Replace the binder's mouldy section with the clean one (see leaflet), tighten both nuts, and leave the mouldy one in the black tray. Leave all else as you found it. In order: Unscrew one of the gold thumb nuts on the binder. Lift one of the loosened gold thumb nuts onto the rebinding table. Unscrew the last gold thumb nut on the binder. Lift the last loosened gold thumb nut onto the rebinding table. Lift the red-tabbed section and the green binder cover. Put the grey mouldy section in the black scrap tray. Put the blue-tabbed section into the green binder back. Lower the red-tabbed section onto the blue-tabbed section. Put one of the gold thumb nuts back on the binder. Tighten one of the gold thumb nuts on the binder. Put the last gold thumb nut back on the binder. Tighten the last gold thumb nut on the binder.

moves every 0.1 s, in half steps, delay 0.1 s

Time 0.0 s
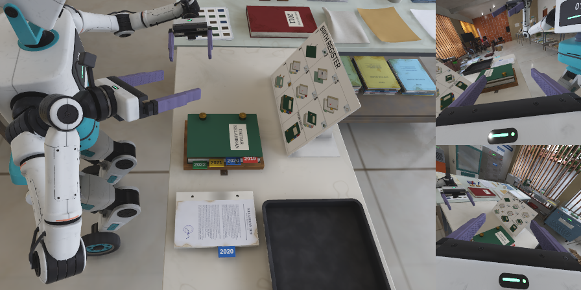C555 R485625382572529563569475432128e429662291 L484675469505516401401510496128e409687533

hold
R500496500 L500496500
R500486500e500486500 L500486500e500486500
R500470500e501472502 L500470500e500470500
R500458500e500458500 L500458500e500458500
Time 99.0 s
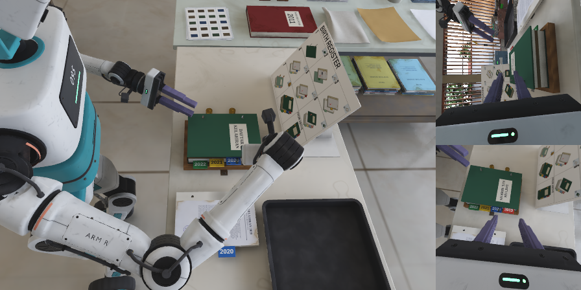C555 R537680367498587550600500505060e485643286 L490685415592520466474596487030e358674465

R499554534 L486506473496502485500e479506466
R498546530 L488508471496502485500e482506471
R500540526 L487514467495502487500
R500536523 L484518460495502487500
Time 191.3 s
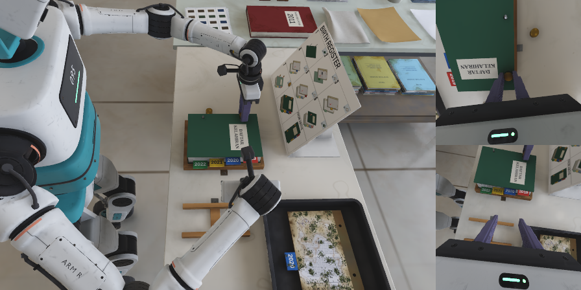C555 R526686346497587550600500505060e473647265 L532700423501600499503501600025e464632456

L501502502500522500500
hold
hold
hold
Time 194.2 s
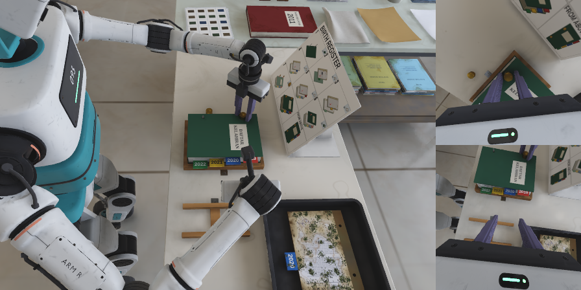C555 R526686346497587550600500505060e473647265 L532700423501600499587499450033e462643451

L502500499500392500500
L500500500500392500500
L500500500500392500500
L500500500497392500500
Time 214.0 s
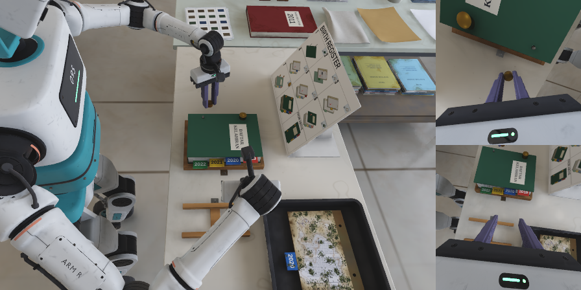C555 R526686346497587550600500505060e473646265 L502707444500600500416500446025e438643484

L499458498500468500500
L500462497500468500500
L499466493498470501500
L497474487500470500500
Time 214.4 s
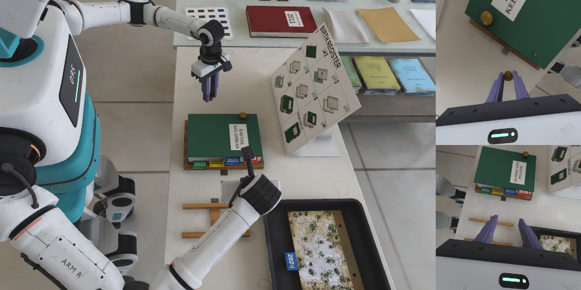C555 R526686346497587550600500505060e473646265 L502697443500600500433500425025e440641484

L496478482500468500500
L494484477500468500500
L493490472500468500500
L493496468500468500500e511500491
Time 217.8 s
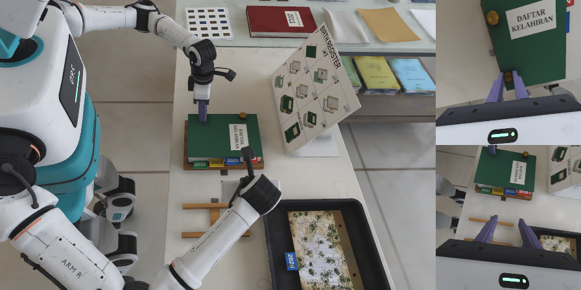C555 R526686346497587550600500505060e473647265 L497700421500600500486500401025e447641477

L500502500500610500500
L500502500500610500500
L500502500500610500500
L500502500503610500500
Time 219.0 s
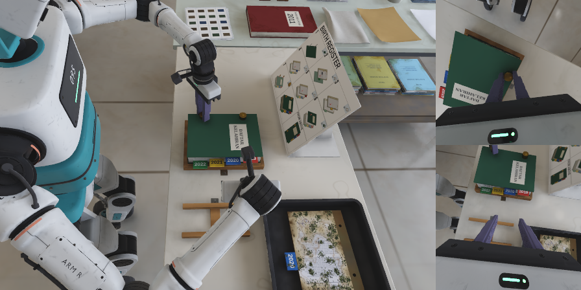C555 R526686346497587550600500505060e473647265 L497700421500600500451501587025e448633479

L500500500502610499500
L498500501502610499500
L498500501501602502510
L498500501503564500508
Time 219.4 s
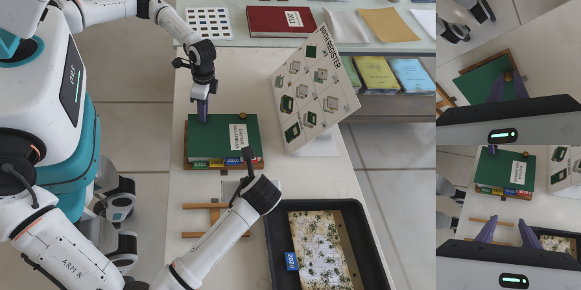C555 R526686346497587550600500505060e473647265 L497700421501600499532501595025e448631480

L498500501502524499500
L500500500500504500500
hold
hold
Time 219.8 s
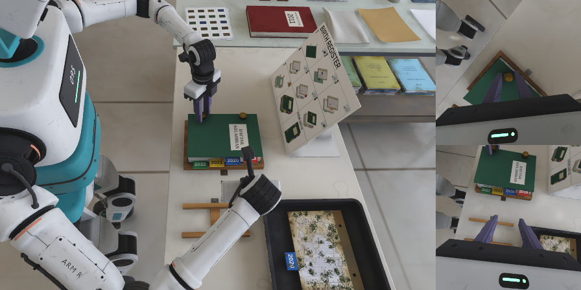C555 R526686346497587550600500505060e473647265 L497700421500600500558500582033e449630479

L500500500
hold
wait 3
L500500500500454500500
L500500500500408500500
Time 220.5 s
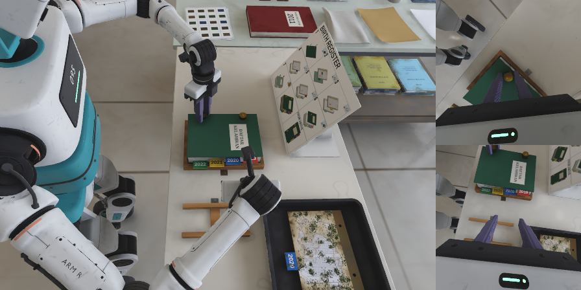C555 R526686346497587550600500505060e473647265 L497700421500600500557500582033e449630479

L500500500500394500500
L500500500500392500500
L500500500500392500500
L500500500500392500500
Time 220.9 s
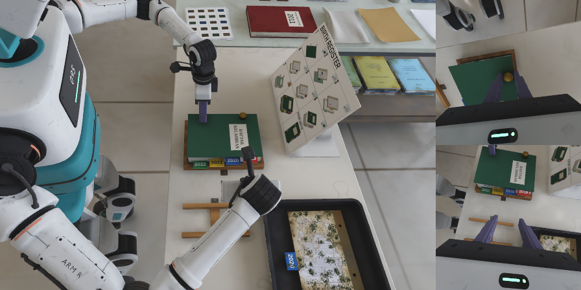C555 R526686346497587550600500505060e473647265 L497700421500600500477500597033e448632479

L500500500499392498500
L500500500499392498500
L498502501500392500500
L500500500500392500500
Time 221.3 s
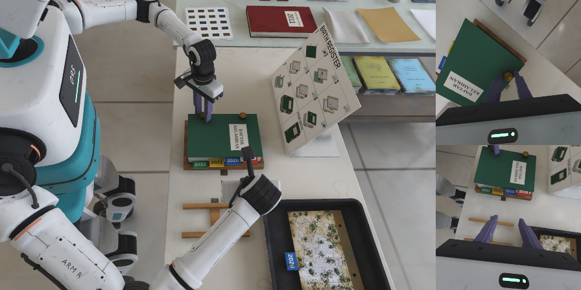C555 R526686346497587550600500505060e473647265 L497700421501600500413500550033e448635479

L500500500500392500500
L500500500499392498500
L502500499499392498500
L500500500500392500500
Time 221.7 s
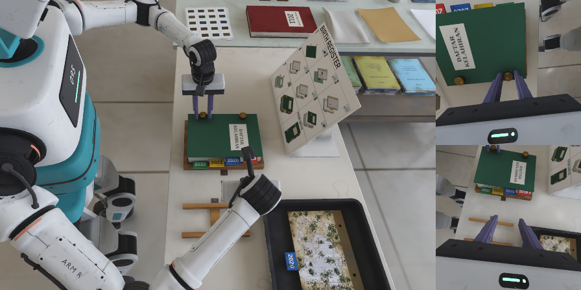C555 R526686346497587550600500505060e473647265 L497700421501600500402501481033e448637478

L500500500500392500500
L500500500499392498500
L500500500499392498500
L500500500500392500500
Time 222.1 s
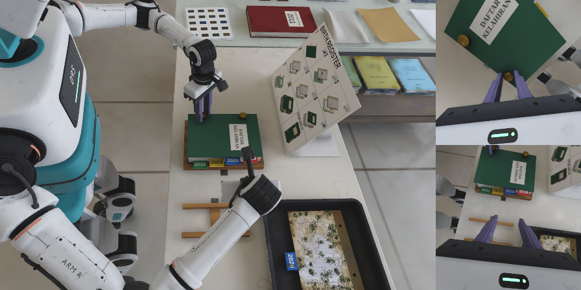C555 R526686346497587550600500505060e473647265 L497700421501600500456500410033e447641477

L499502498500392500500
L502500499500392500500
L500500500500392500500
L500500500499392498500
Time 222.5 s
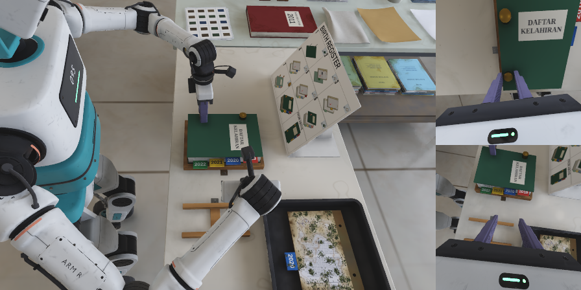C555 R526686346497587550600500505060e473647265 L497700421500600500535500406033e447644476

L500500500500392500500
L500500500500392500500e502500499
L500500500500392500500
L500500500500392500500e499504498
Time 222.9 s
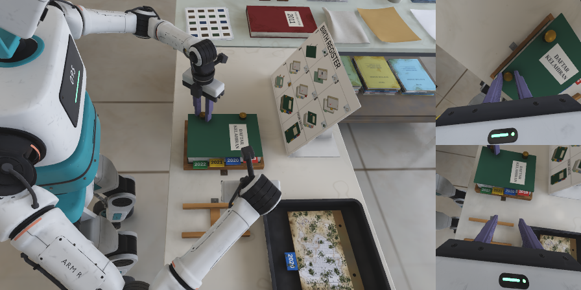C555 R526686346497587550600500505060e473647265 L497700421500600500588500452033e446646475

L499500498500392500500
L500500500500398500500
L500502500500436500500
L500500500500478500500
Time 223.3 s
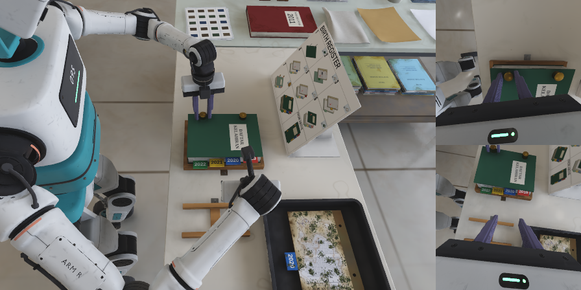C555 R526686346497587550600500505060e473646265 L497700421500600500596500530033e446648474

hold
L500500500500500500487
hold
hold
hold
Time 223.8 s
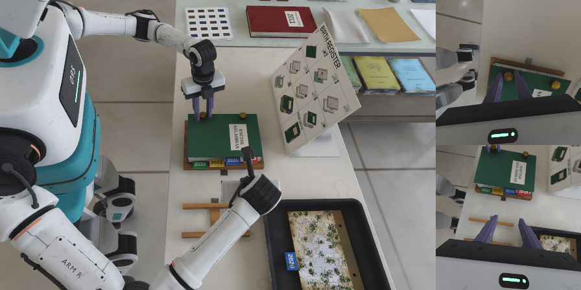C555 R526686346497587550600500505060e473646265 L497700421500600500592500539033e446649474

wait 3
L500500500500500500493
hold
hold
L500500500500546500500
L500500500500592500500
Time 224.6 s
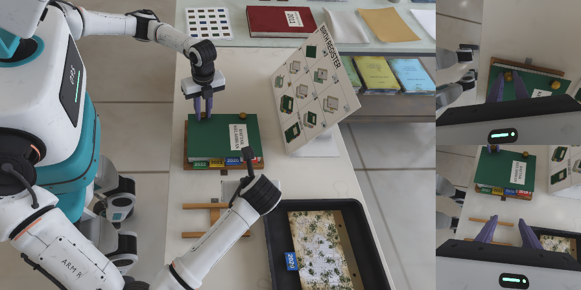C555 R526686346497587550600500505060e473646265 L497700421500600500592500539026e446649474

L500500500500608500500
L500500500500608500500
L500500500500608500500
L500500500500608500500
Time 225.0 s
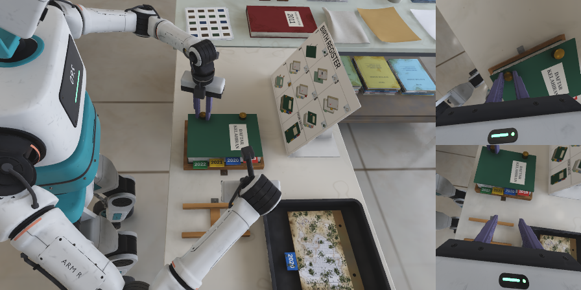C555 R526686346497587550600500505060e473646265 L497700421500600500590500457026e446644476

L500500500500608500500
L501500502502608499500
L501500502502608499500
L501500502501608502500
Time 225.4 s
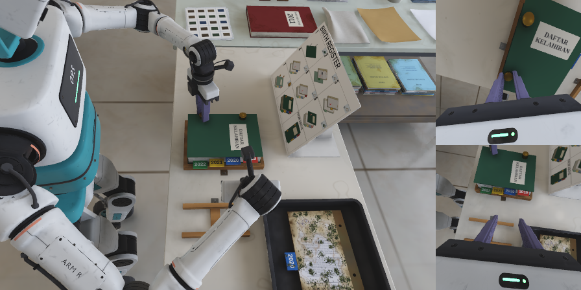C555 R526686346497587550600500505060e473646265 L497700421501600500540499408026e447641477

L500500500501608502500
L500500500502608499500
L502500499502608499500
L502500499500608500500
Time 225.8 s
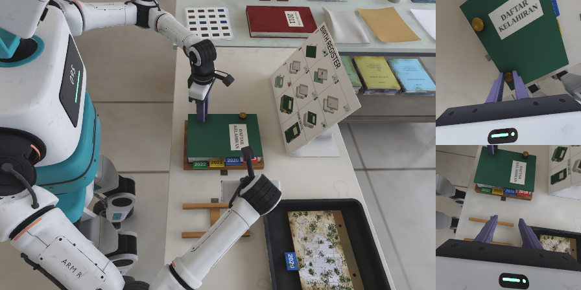C555 R526686346497587550600500505060e473646265 L497700421500600500461500408026e447638478

L502500499500608500500
L500500500500610500500
L500500500500610500500
L500500500500608500500
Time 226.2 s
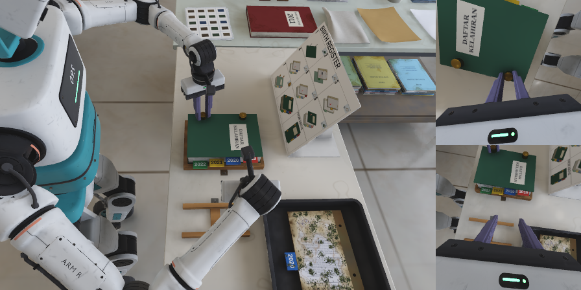C555 R526686346497587550600500505060e473646265 L497700421500600500406500466025e448635479

L500500500500608500500
L500500500502608499500
L500500500502608499500
L499500498501608502500
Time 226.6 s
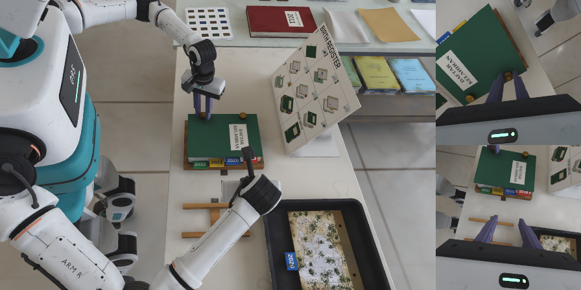C555 R526686346497587550600500505060e473646265 L497700421501600500411501545026e448633479

L499500498501608502500
L500500500500608500500
L500500500500608500500
L498500501502608499500
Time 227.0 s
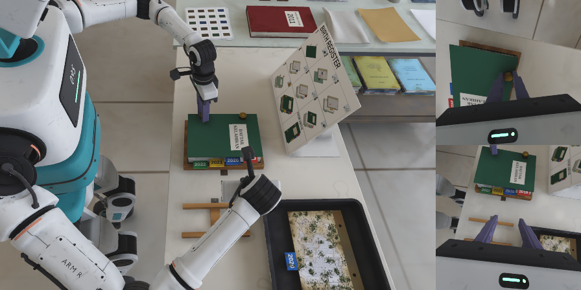C555 R526686346497587550600500505060e473646265 L497700421500600499472501596025e448631479

L498500501502608499500
L498500501501602502510
L498500501501564502508
hold
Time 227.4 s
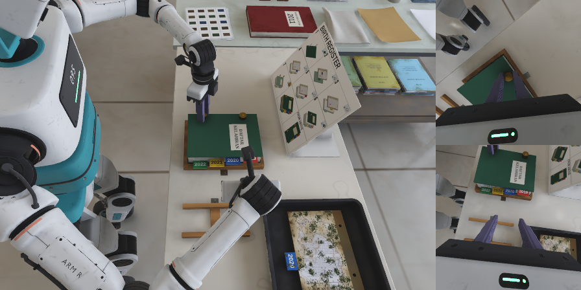C555 R526686346497587550600500505060e473646265 L497700421501600499549500587026e449629480

hold
hold
L500500500502500499500
hold
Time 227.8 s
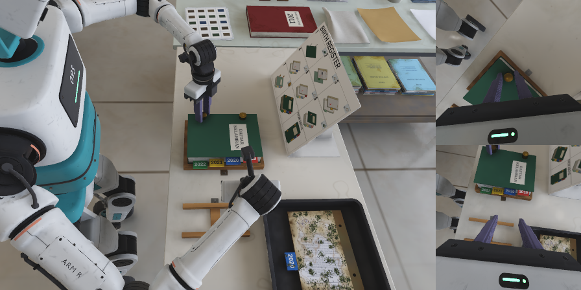C555 R526686346497587550600500505060e473646265 L497700421500600499557500582034e449629480

L502500499500500500500
hold
hold
hold
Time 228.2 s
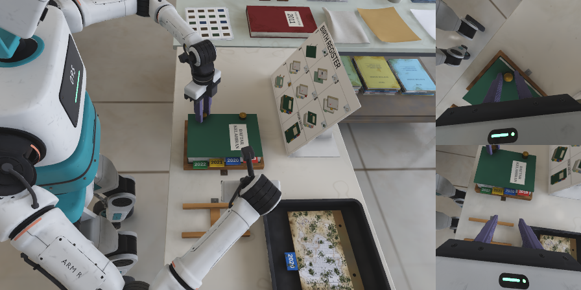C555 R526686346497587550600500505060e473646265 L497700421500600500557500582034e449629479

L500500500500454500500
L500500500500410500500
L500500500500394500500
L498500501500392500500
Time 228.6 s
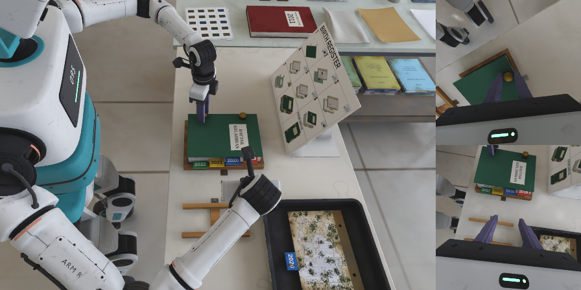C555 R526686346497587550600500505060e473646265 L497700421500600500518500598034e449630479

L500500500499392498500
L500500500499392498500
L500502500498392501500
L500500500498392501500
